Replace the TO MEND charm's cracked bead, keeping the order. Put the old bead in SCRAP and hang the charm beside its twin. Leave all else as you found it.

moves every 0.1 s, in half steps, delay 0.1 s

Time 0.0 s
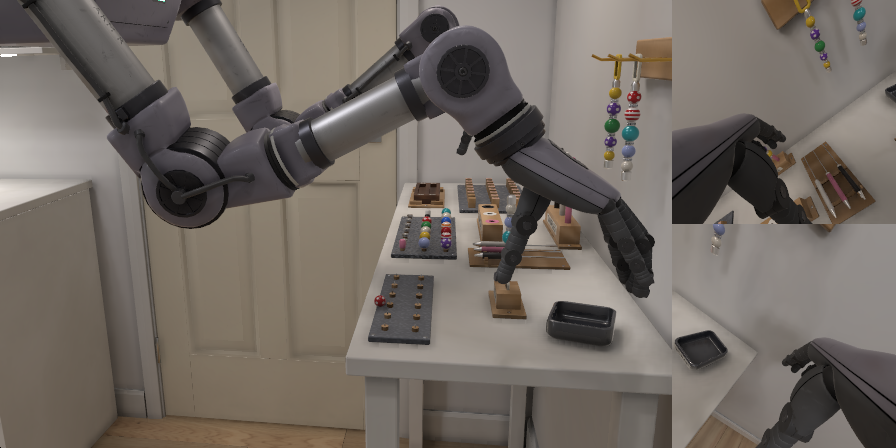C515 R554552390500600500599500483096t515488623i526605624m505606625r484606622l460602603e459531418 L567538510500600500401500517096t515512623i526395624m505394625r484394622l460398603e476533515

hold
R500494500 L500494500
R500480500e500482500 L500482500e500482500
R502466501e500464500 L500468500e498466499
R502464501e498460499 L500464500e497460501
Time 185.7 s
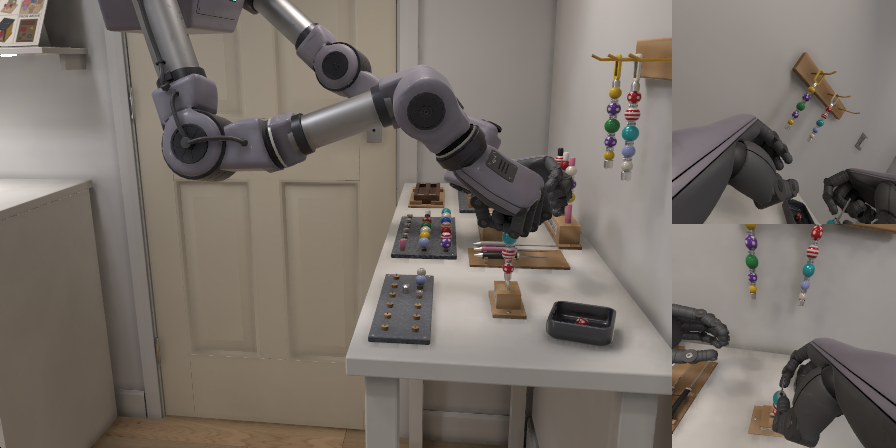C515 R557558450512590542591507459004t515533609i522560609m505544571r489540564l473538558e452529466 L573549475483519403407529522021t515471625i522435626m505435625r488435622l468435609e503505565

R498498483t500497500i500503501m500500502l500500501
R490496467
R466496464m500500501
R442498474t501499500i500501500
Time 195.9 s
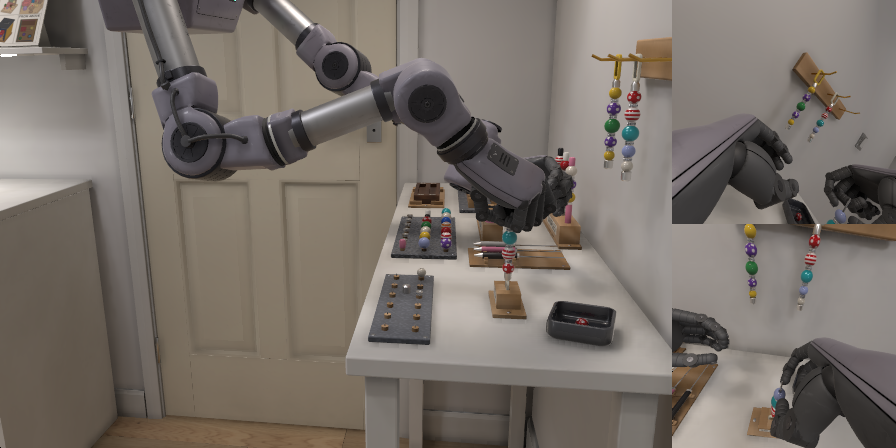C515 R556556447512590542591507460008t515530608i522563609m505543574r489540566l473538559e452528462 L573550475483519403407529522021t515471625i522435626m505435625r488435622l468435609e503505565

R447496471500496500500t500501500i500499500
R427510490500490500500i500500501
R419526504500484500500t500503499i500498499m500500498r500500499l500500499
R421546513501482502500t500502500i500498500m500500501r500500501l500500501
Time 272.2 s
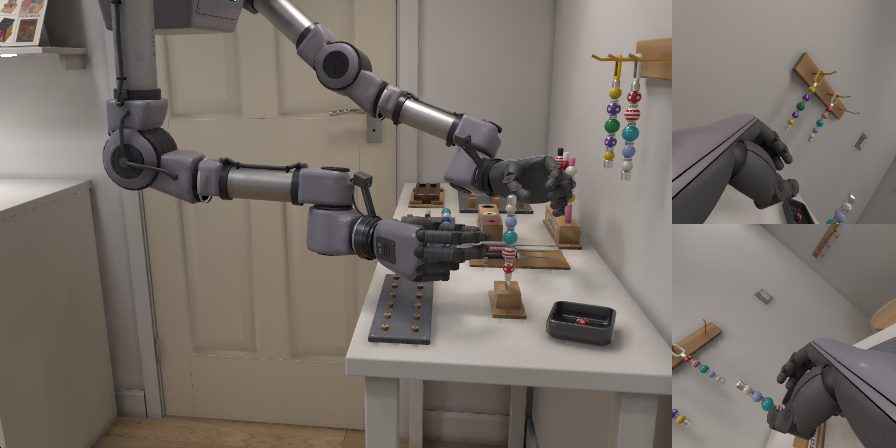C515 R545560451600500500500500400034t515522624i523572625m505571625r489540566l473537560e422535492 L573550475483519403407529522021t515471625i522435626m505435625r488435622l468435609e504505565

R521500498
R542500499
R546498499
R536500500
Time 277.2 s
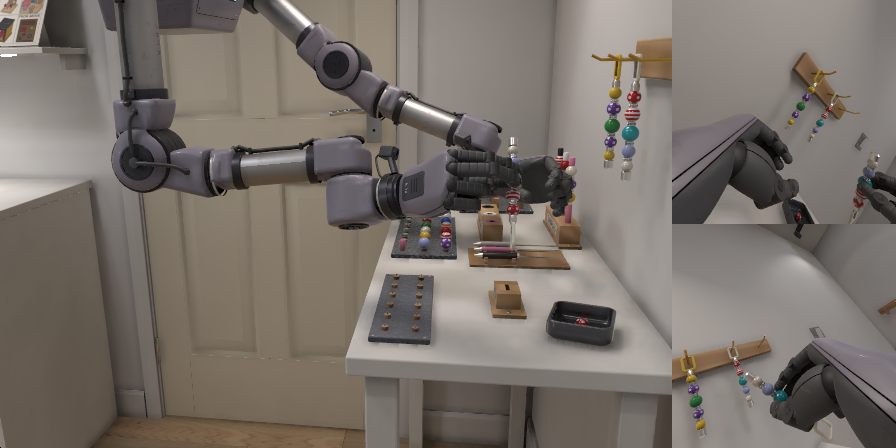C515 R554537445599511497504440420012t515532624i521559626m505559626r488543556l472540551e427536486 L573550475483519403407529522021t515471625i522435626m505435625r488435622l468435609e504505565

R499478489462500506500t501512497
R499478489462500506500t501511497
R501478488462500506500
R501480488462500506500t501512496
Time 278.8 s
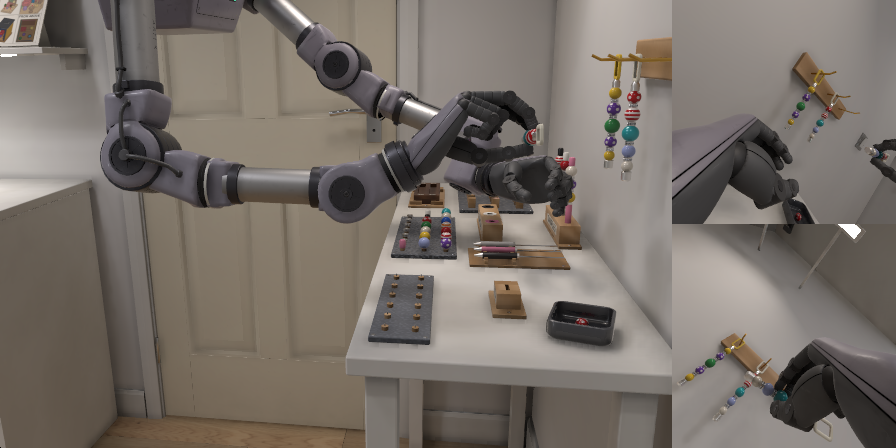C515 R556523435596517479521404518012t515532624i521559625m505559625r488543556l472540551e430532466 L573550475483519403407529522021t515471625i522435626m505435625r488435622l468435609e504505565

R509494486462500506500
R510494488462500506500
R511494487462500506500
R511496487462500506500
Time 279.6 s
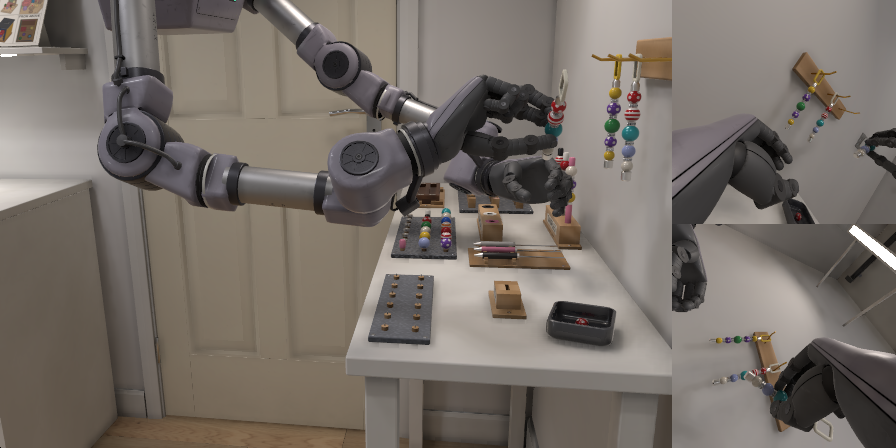C515 R561521429595512471529431566012t515532624i521559625m505559625r488543556l472540551e435527454 L573550475483519403407529522021t515471625i522435626m505435625r488435622l468435609e503505565

R513500486462500506500
R515500486462500506500
R515500486462500506500
R515502486462500506500
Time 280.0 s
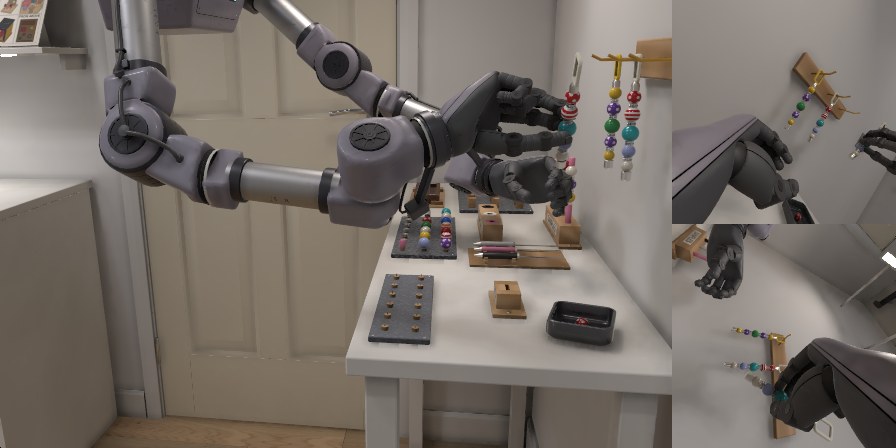C515 R564521426594508468532454583012t515532624i521559625m505559625r488543556l472540551e438525449 L573550475483519403407529522021t515471625i522435626m505435625r488435622l468435609e503505565

R513502486463500508500
R515500486462500506500
R517502485462500506500
R516502487463498508500
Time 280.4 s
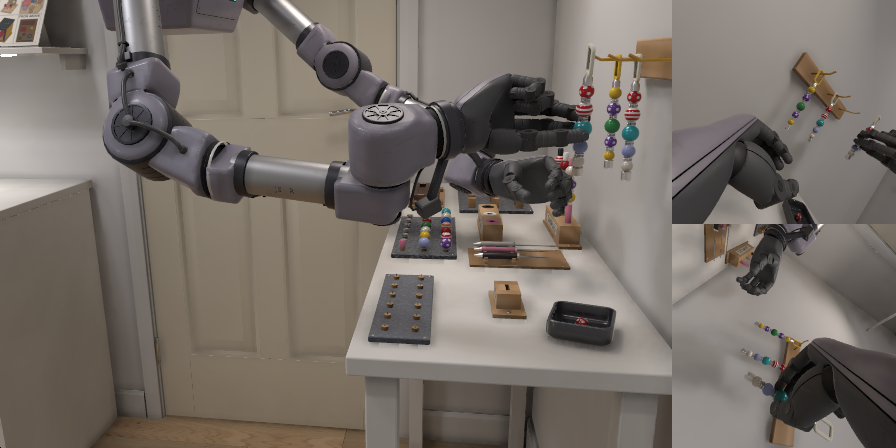C515 R567521422594503466534480592012t515532624i521559625m505559625r488543556l472540551e441522446 L573550475483519403407529522021t515471625i522435626m505435625r488435622l468435609e503505565

R513502486465500507500
R508500489478500505500
hold
hold
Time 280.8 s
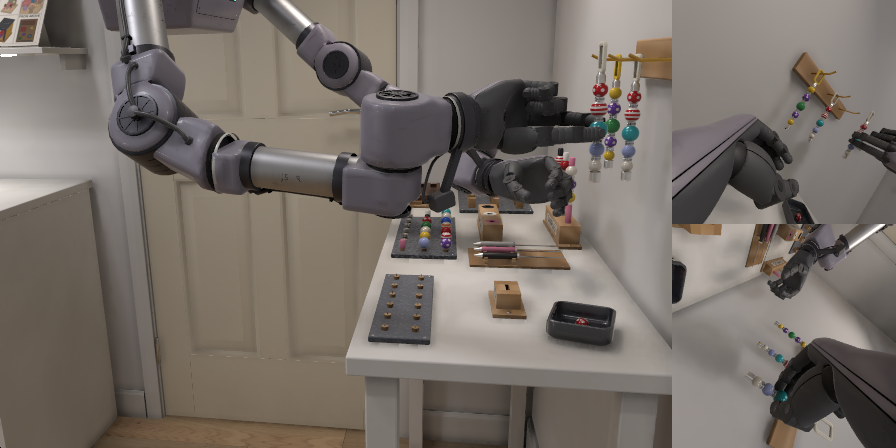C515 R569521420594500466534500594012t515532624i521559625m505559625r488543556l472540551e443520443 L573549475483519403407529522021t515471625i522435626m505435625r488435622l468435609e503505565

hold
R508500503
R518500504
R530498501
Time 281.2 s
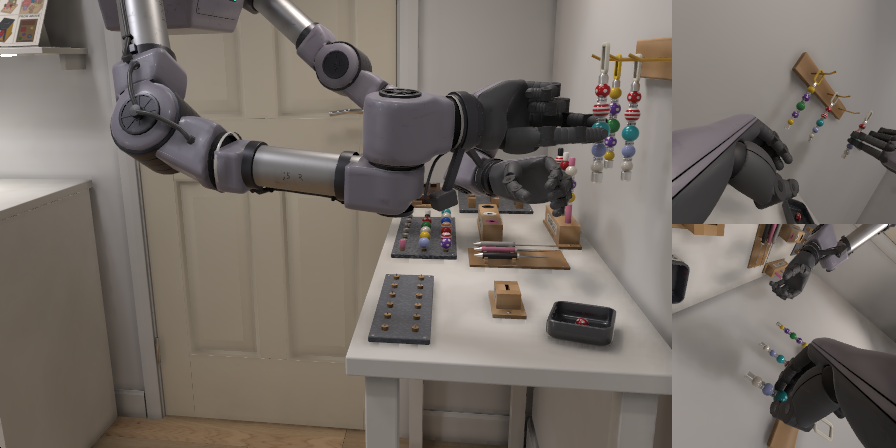C515 R571521421594500466534500594012t515532624i521559625m505559625r488543556l472540551e445520444 L573550475483519403407529522021t515471625i522435626m505435625r488435622l468435609e504505565

R538498496
R546500492
R547504491
R539510493
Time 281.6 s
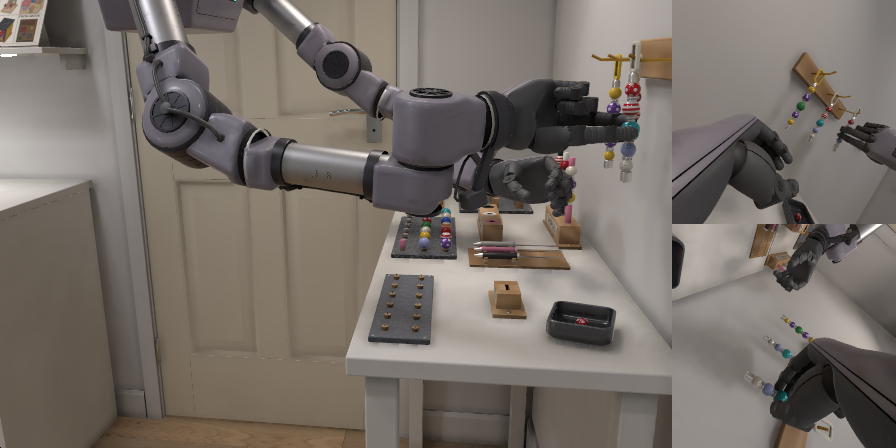C515 R580522419594500466534500594012t515532624i521559625m505559625r488543556l472540551e456518446 L573550475483519403407529522021t515471625i522435626m505435625r488435622l468435609e503505565

R527514495
R513516498
R504512498
R500508500
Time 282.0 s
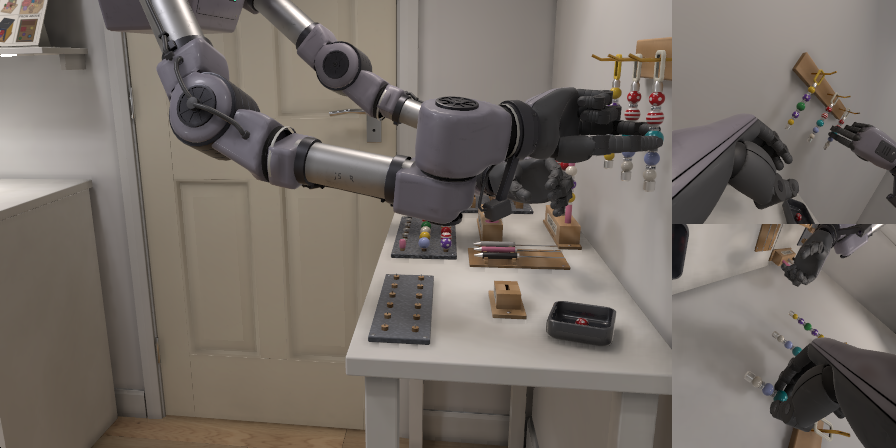C515 R584525418594500466534500594012t515532624i521559625m505559625r488543556l472540551e461517448 L573550475483519403407529522021t515471625i522435626m505435625r488435622l468435609e503505565

hold
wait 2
Rt500506498i500497499m500497499
Rt501500500i500500501m500499500
Rt500499500i500501500m500501500
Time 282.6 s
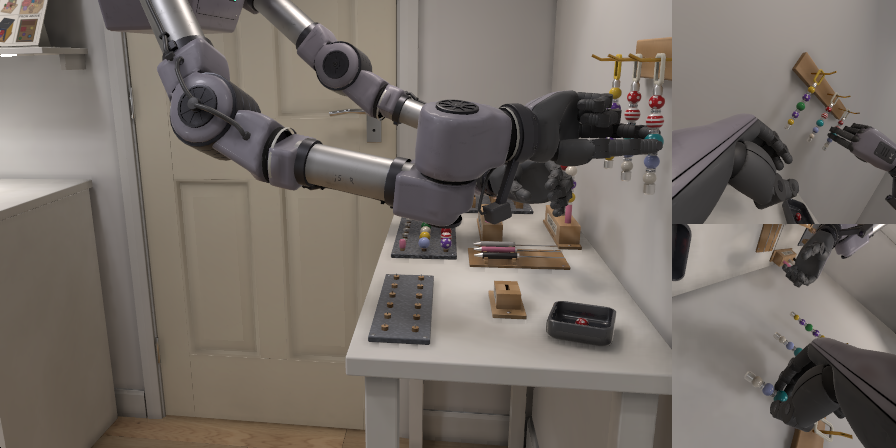C515 R584525419594500466534500594013t515531624i521559626m505559626r488543556l472540551e461517448 L573549475483519403407529522021t515471625i522435626m505435625r488435622l468435609e504505565

hold
Rt500500499i500501500m500501500
Rt500499500i500502500m500502500
Rt500495500i500505500m500506500
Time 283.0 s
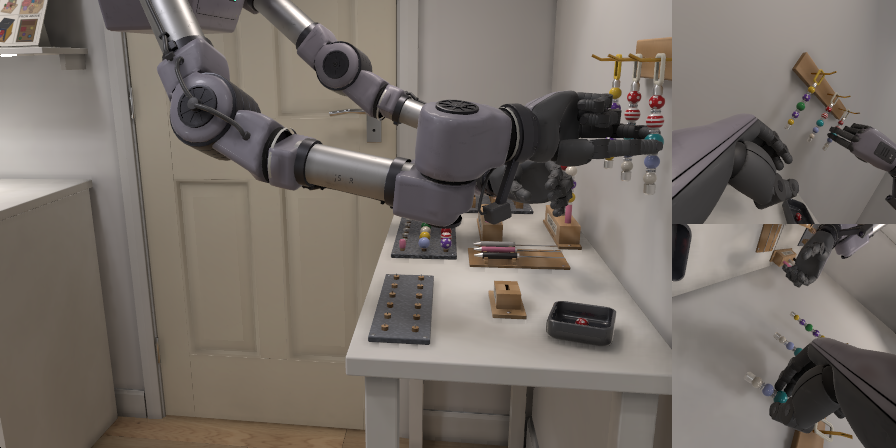C515 R584525419594500466534500594016t515530624i522560626m505561626r488543556l472540551e461517448 L573549475483519403407529522021t515471625i522435626m505435625r488435622l468435609e504505565

Rt500492500i501509499m500510499r500498505l500499504
Rt500492500i501511500m500510500r500499505l501498505
Rm500506500r500499505l501498506
Rt500499500r500499505l500499504
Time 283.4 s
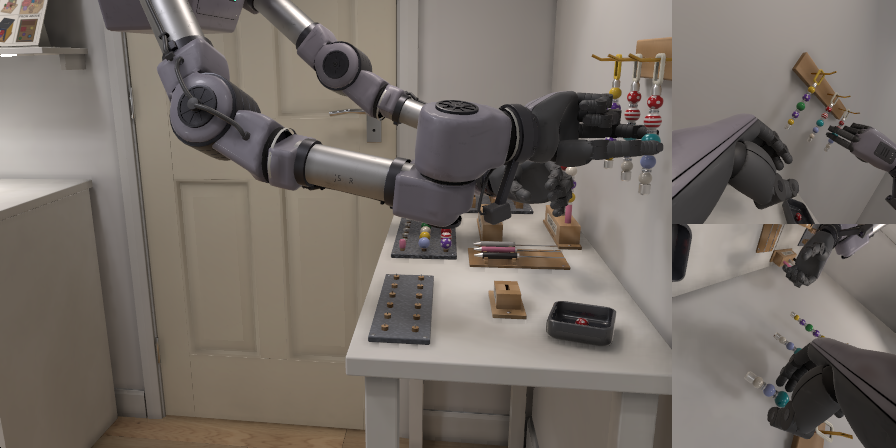C515 R584525419594500466534500594034t515522624i523570625m505571625r488541560l473538555e461517448 L573550475483519403407529522021t515471625i522435626m505435625r488435622l468435609e504505565

Ri500501500r500499505l500500503
R494500501
R483500506l500500501
R470502511t500497500i500503500m500503500
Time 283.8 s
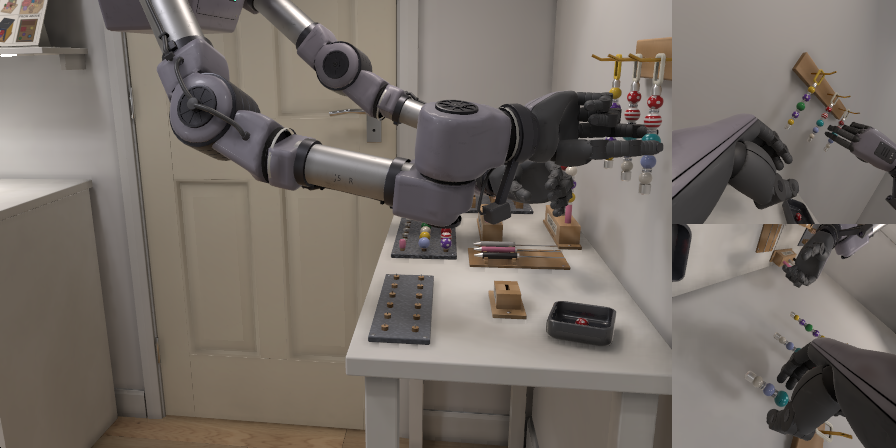C515 R583525419594500466534500594036t515521624i523573626m505572625r489540566l473538559e459518448 L573549475483519403407529522021t515471625i522435626m505435625r488435622l468435609e504505565

R460500514t500493500i501506500m500507500
R450500517t500490500i501509500m500509500
R438500520t500491500i501509500m500509500
R435500522t500494500
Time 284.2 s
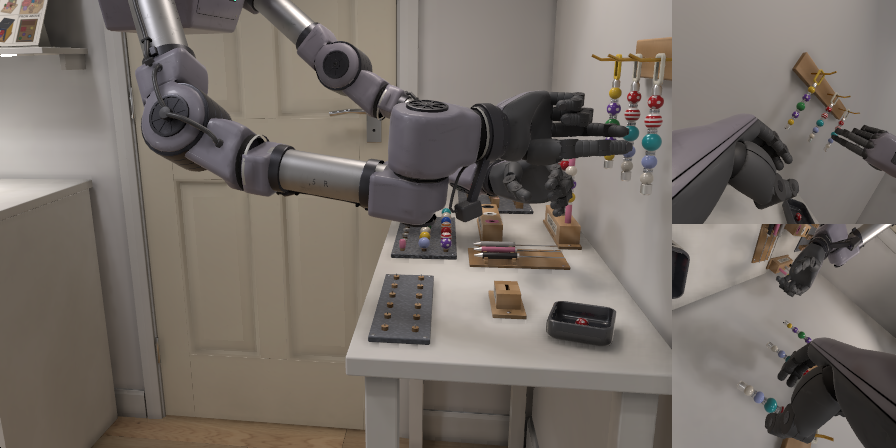C515 R573525422594500466534500594051t515514624i523580626m505580626r489540566l473538559e445522446 L573549475483519403407529522021t515471625i522435626m505435625r488435622l468435609e504505565

R437500521
R443500520
R453500517499500498500
R470500511
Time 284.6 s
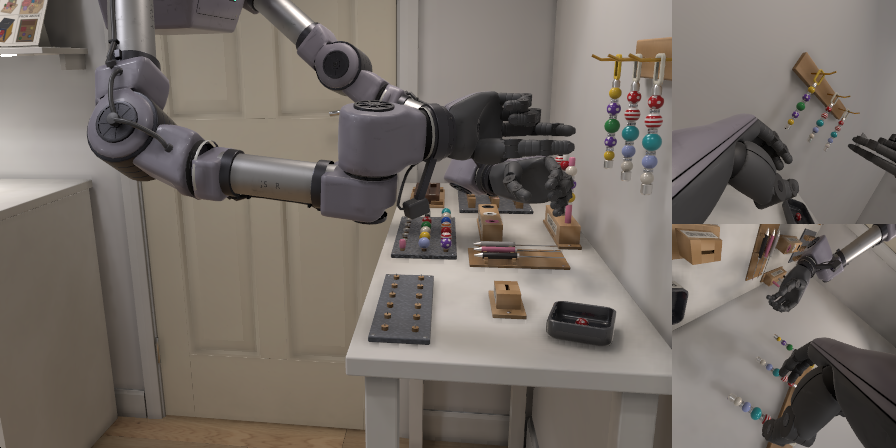C515 R560525427594501466534500594059t515510624i524584626m505584625r489540566l473538559e431523445 L573550475483519403407529522021t515471625i522435626m505435625r488435622l468435609e504505565

hold
hold
hold
hold
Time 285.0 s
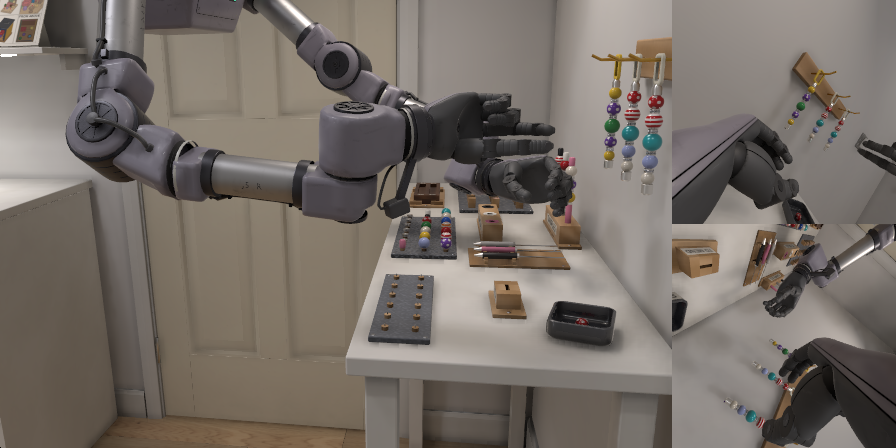C515 R558525428594500466534500594059t515510624i524584626m505584625r489540566l473538559e429523445 L573549475483519403407529522021t515471625i522435626m505435625r488435622l468435609e504505565

hold
hold
hold
hold
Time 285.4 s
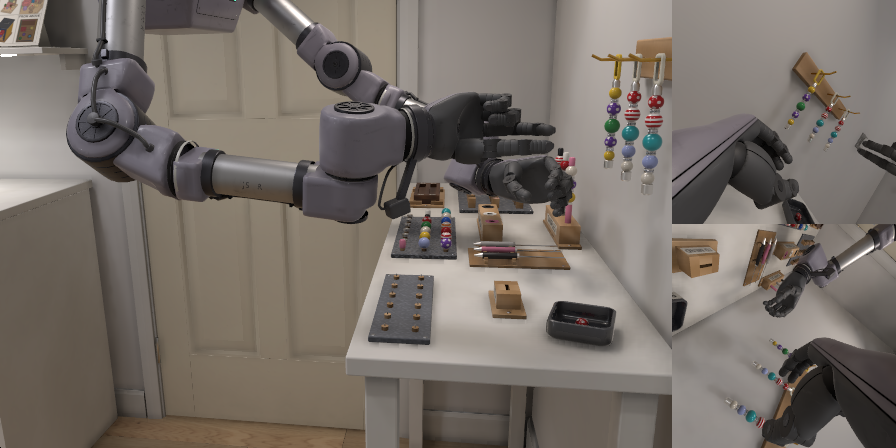C515 R558525428594500466534500594059t515510624i524584626m505584625r489540566l473538559e429523445 L573549475483519403407529522021t515471625i522435626m505435625r488435622l468435609e504505565

hold
hold
hold
hold
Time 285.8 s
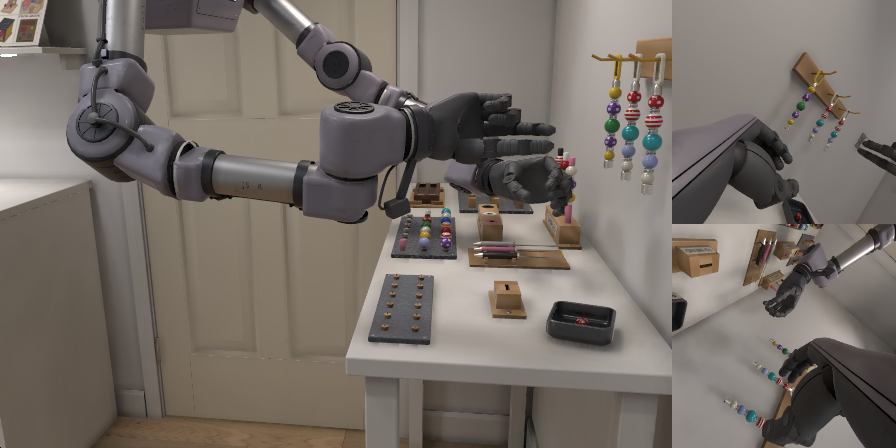C515 R558525428594500466534500594059t515510624i524584626m505584625r489540566l473538559e429523445 L573550475483519403407529522021t515471625i522435626m505435625r488435622l468435609e504505565

done
